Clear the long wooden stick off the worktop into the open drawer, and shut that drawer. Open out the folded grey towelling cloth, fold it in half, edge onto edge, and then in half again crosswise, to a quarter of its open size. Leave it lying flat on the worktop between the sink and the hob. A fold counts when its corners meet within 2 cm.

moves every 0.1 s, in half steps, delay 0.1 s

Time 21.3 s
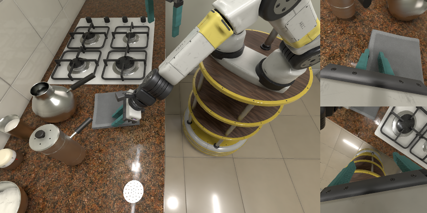C558 R498582384500600500430500572110e564505443 L448644325433574493489500599018e560541354

L502498512500502500491
L502498510500500500491
L502498510500500500495
hold
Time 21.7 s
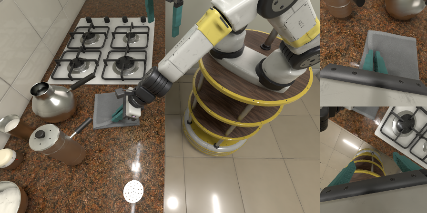C558 R498582384500600500430500572110e564505443 L448644327433574493490500599004e560541356

hold
hold
R498508510494492504460 L521498481500502500500e515498466
R493520520486484508460 L539498461
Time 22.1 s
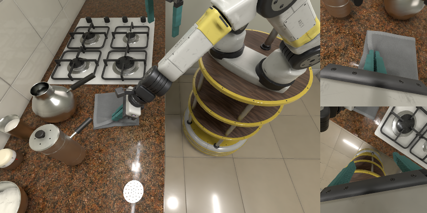C558 R498582384500600499430500571110e564505443 L448644328433574493490500600004e560541357

R491526526480480511460 L553496445500504500500
R487530530478476513500 L556498441500506500500
R485532532476476511460 L558498439500506500500
R485532532476476511471 L554498437500506500500
